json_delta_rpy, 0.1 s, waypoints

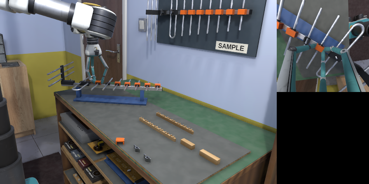R 491 -38 114, 3 -1 -100, -72 69 -3, 18, tips 0 -33 201, 5 4 198, -4 4 198. Base. Camera -57 -1120 453, 58 75 -32, 79 -61 2

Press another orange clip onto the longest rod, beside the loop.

{"arm": {"position": {"x": 0.7, "y": -1.3, "z": 2.8}, "rotation": {"roll": 0.2, "pitch": 0.7, "yaw": 0.0}, "grip": 0.02, "thumb": {"thumb_x": 0.0, "thumb_y": 24.6, "thumb_z": -5.6}, "index": {"index_x": -10.3, "index_y": -12.7, "index_z": -4.2}, "middle": {"middle_x": 2.1, "middle_y": -3.4, "middle_z": -1.0}}, "base": {"forward": 0.0, "left": 0.4, "turn_left": 0.0}}
